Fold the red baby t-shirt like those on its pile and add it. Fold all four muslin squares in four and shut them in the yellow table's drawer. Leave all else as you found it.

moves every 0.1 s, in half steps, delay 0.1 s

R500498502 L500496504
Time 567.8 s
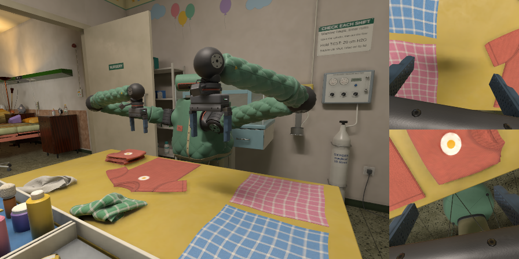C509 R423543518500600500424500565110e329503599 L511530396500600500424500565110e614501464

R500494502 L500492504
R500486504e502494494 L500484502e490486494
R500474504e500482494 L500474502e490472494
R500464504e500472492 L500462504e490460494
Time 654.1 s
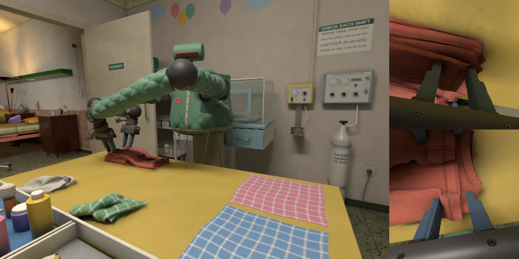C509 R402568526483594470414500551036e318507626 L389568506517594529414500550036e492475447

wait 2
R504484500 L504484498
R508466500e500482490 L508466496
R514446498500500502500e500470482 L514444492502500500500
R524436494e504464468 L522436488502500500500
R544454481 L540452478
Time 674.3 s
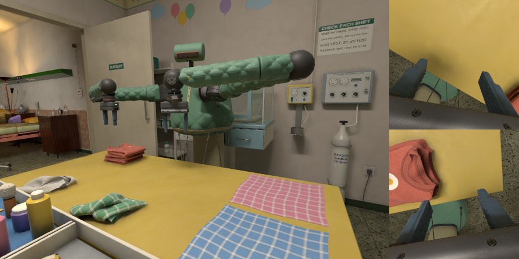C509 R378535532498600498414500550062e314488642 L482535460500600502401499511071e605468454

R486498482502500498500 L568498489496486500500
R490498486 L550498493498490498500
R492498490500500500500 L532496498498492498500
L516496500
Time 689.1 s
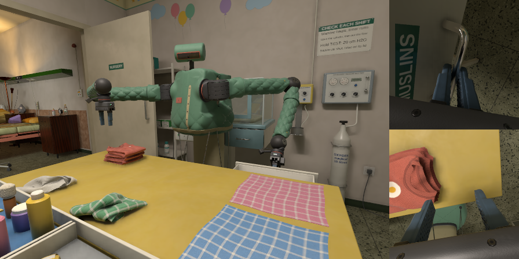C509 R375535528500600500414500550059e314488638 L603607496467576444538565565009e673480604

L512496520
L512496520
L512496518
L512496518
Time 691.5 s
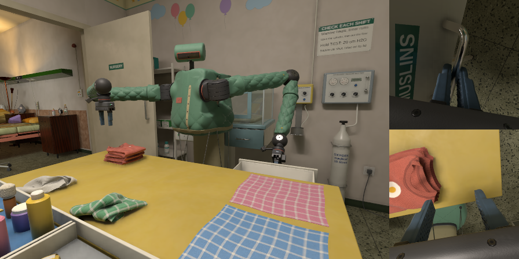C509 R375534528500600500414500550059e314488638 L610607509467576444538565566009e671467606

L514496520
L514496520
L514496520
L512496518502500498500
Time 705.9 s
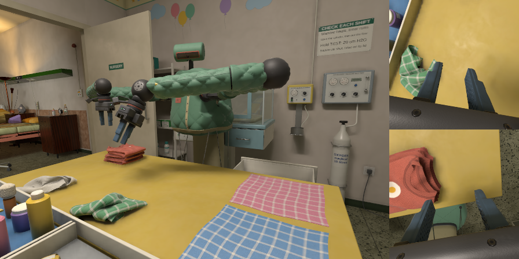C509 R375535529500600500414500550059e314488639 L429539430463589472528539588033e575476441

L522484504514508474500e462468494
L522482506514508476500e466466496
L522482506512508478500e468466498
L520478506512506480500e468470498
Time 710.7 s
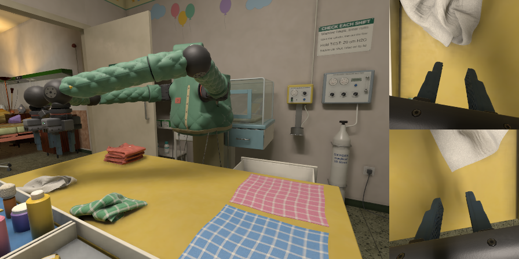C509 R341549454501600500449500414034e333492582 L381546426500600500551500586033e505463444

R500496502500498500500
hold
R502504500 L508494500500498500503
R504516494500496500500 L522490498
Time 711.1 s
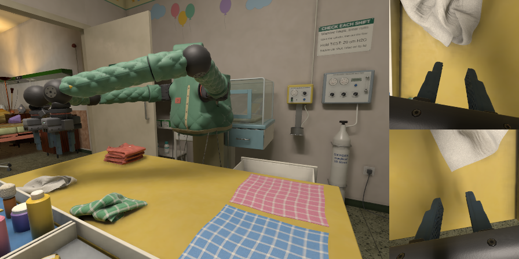C509 R341549454501600500450501414034e333491581 L381546426500600500551500586033e505463444

R508532488500490500500 L542486494500500502507
R512546482500486502500 L558482489502500504500
R514554480500486502500 L570480487504500504504e554506487
R514554480498486500500 L572480487504500504500e556502489
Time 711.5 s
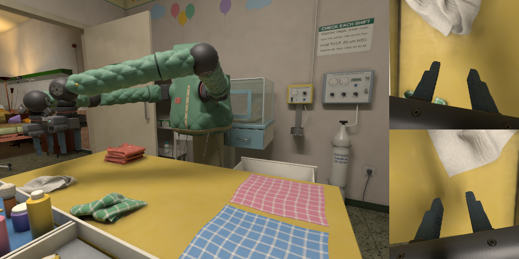C509 R342555451500600500455500411034e335495578 L388544425499600500550500587040e514462442

R510548482498486500500 L572480489502500504504
R508544488500488500500 L570480493502500506500
R504536492 L572482493504500506500
R504528496498496500500 L572484493504500506500e562510495
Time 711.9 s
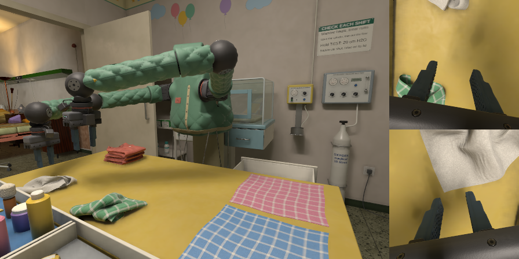C509 R344566447500600500464500407034e339501574 L403541422495600502550500587048e530461440

R502522500 L572486495504500506505
R502518502 L570486499504500506500
R500516502e518512478 L572486499504500506500
R502516502 L572486499504500508500
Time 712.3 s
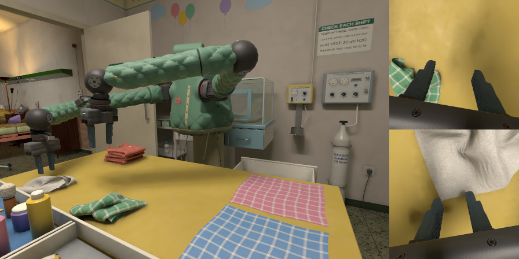C509 R345572446500600500465500406034e340504574 L418538420490599505550500587053e548462439

R500512502 L572488499506500508503
R500514502 L572490501506500508500e568520507
R500510502 L572488503506500510500e570516511
R500510504 L572488505506500510500
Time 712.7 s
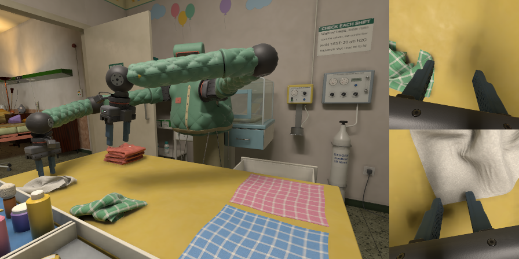C509 R345576446500600500465500406034e340505573 L434537420484598509550500587056e566465441

R500508504 L572490507506500510503
R500506504 L572490507506500510500
R500504502 L568492507506500510500
R500502502 L558492507506500508500
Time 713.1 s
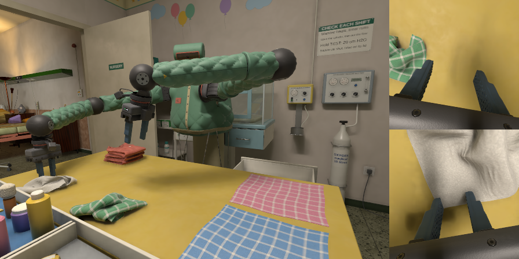C509 R345578446500600500465500406034e341506573 L449535420477596513550500587059e585469445

L546494509506500508500
L532496508
L518496506502500502500
hold
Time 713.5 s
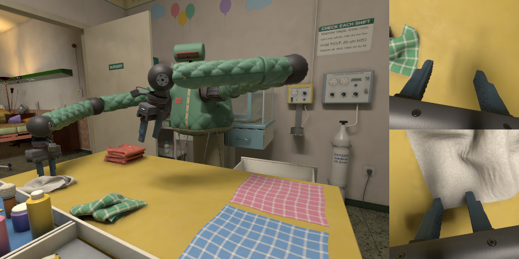C509 R345579446500600500465500406034e341507573 L459534421471594516550500587059e596473449

hold
hold
hold
hold
R502496502
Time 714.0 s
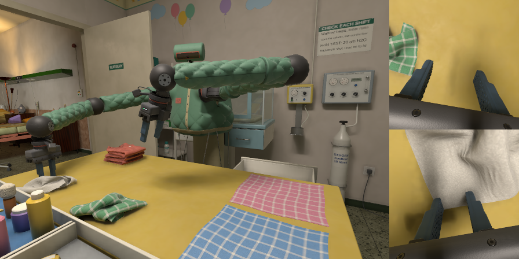C509 R345579446500600500465500406034e341507573 L460534421471594517550500587059e597473450

R502496502
R502496502
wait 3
R500500504
R500504504
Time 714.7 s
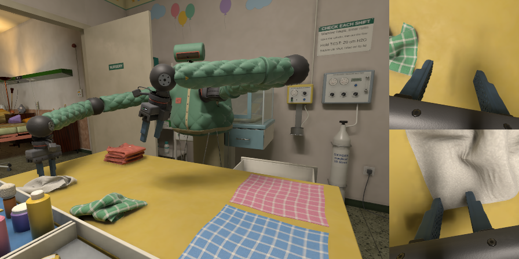C509 R346579446500600500465500406034e341507573 L460534421471594517550500587059e597473450

R500504502
R500504502500500500495
hold
R500504504500500500493
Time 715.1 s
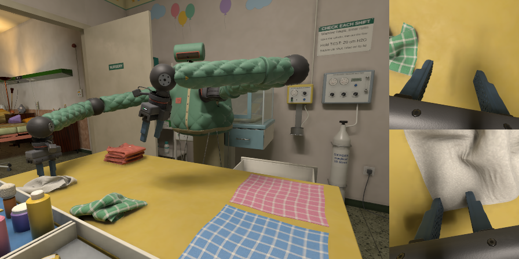C509 R346579446500600500465500406034e341507572 L460534421471594517550500587059e597473449

R500504504500500500504
hold
hold
hold
hold
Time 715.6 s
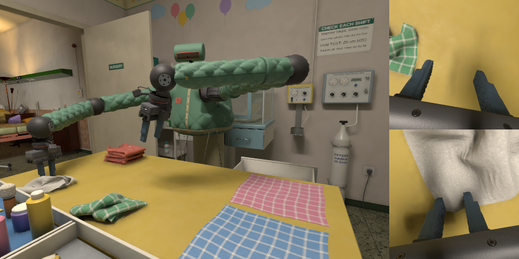C509 R346579446500600500465500406028e341507572 L460534421471594517550500587059e597473449

R500502502500500500494
hold
hold
hold
R500504504500500500495
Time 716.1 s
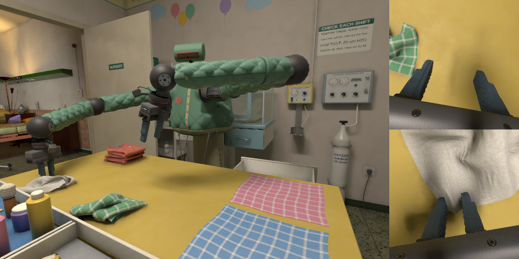C509 R346579445500600500465500406022e341507572 L460534421471594517550500587059e597473449

hold
R500502504
hold
R500502504500500500495
R500504504
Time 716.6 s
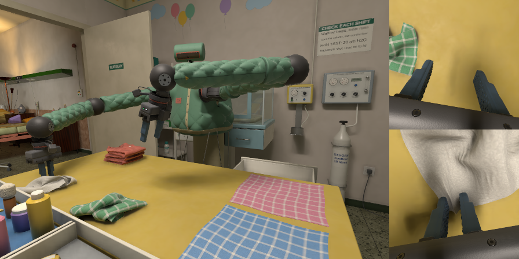C509 R346579445500600500465500406013e341507572 L460534421471594517550500587059e597473449

hold
R500502504
R500502504500500500494
R500504504500500500494
hold
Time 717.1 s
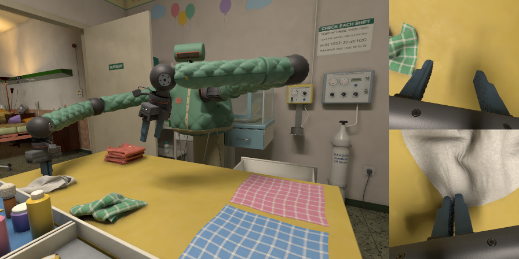C509 R346579446500600500466500406004e341507572 L460534421471594517550500587059e597473449

R500502504
hold
hold
hold
R500504504
hold
hold
R500502502
hold
hold
R500504504
hold
R500502504
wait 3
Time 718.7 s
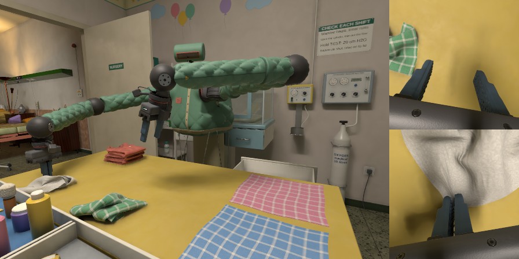C509 R346579446500600500466500406004e341507572 L460534421471594517550500587059e597473449

R500504504
hold
R500502504
hold
R500504504500500500495
hold
R500502504
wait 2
R500504504
hold
R500502504
hold
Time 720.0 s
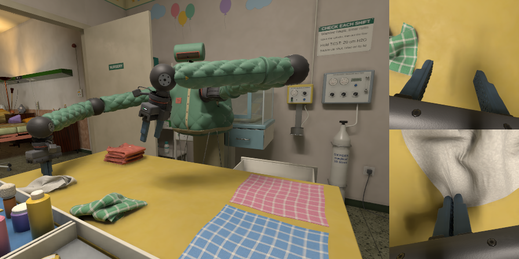C509 R346579446500600500466500406002e341508572 L460534421471594517550500587059e597473449

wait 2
R502486502500502500500 L504498502500500502500
R502468502 L506498502500500504500e496500498
R504440502 L510498500502502506500
R508422504500502500500 L510496502504502506500
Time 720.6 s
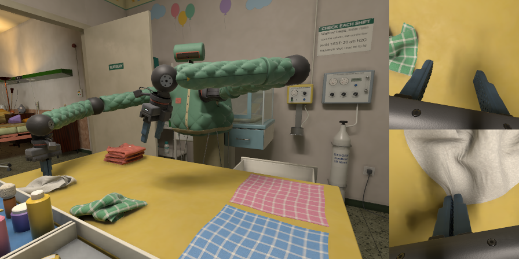C509 R346576445500600500465500406002e341506572 L460534421469594517550500587059e598473450

R512414502 L512498502504500506500
R514416502500502500500e510468480 L512496502504500508500
R514418500e512464478 L512498500504500508500
R516418500500502498500e512468482 L512498502504500508500
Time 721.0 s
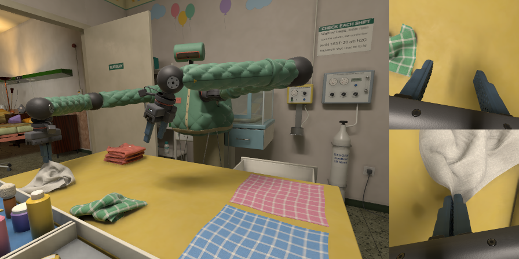C509 R348559445499600500463500407002e340499573 L463535421465591521551500586059e602474452

R520420500500504498500e514470478 L512496502504500508500
R522420502e514468480 L512496504504500510500
R524420502500502500500 L510494504504500510500
R526420502500502500500 L512496506506500510500
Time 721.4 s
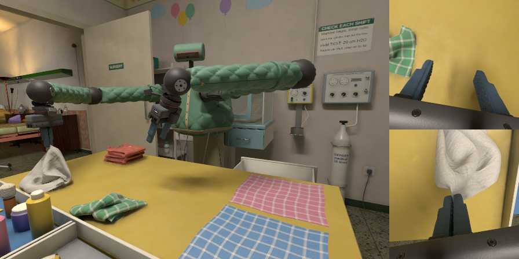C509 R352542445500600500462500408002e339490572 L465535420459588524550501586059e606476454

R530424502500504500500 L512496506506500510500
R534424502 L510494506506500510500
R538424504500504500500e520466476 L510492506506500510500
R540426506 L512492506504500510500
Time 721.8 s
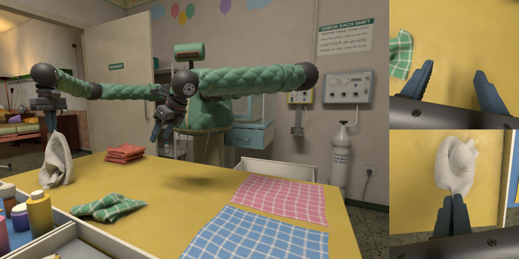C509 R359527444500600500460500408002e340483571 L468534421453584527551500586059e610479456

R544426505500502500500 L512492508504500510500
R546434505500502500500 L510492508506500510500
R550434505500504500500 L510494508508500510500
R554438507e524470476 L512492508506500510500
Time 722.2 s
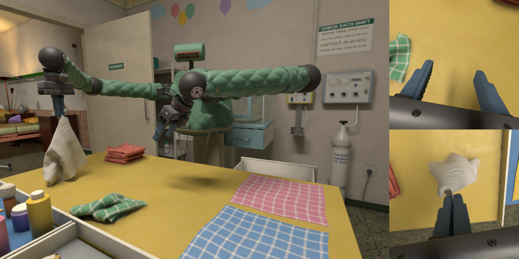C509 R368512445500600500458499409002e342476569 L470533422447579531550500586059e614480458

R558440507500504498500 L512490510506500512500
R562444509500504498500 L512490510506500514500
R568454511500504500500 L512492510508500514500
R572460513500504500500 L510492510508500514503
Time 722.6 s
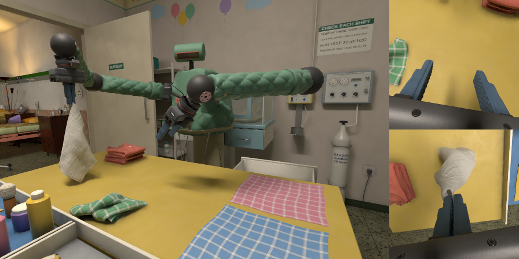C509 R381501446500600500455500411002e345469567 L473532423440572534550501586059e619482461

R572466515 L510492510508500512500
R572470517500504498500 L510494510506500512500
R574472517e526486474 L508492510506500512500
R576474519500504500500e528486472 L508492510506500512503
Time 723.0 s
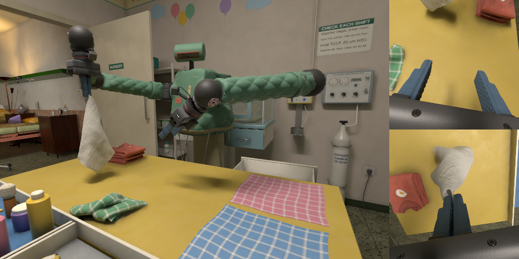C509 R396495448500600500453500412002e348466564 L475531425434565538550501586062e622484464

R578474521e528490472 L510492510506500512500
R576480523500504500500e526500472 L510492510506500510500
R576484523e526496474 L506492510506500510500
R574488523500502498500e528480476 L504492510506502510503
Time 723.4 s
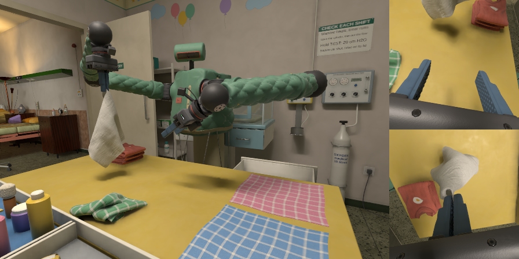C509 R413490452499600499451499413002e351463561 L477530426429557541550500586065e626485466

R566490519500502498500e526480480 L506494508506502510500
R558490517 L506494508504500508500
R544496515500502500500 L504494508504498506500
R530496512 L502494506502500504500
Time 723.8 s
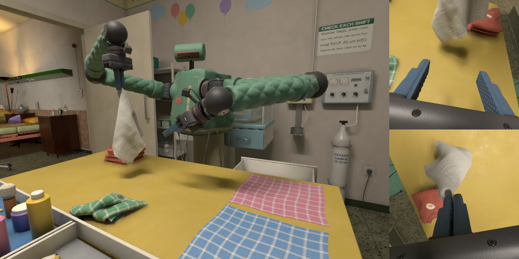C509 R426489455500600500450500413002e355458559 L478530427426551543551500586068e627486468

R512496508
hold
hold
hold
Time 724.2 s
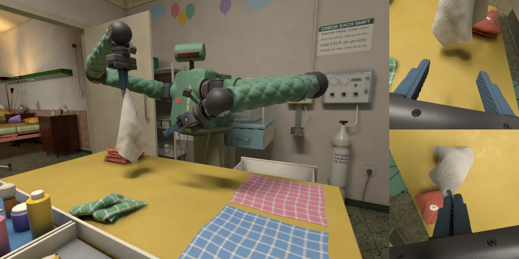C509 R429489456500600500449500414002e356458558 L478530427425550544551500586068e628486468

L500496504
hold
hold
L500496504
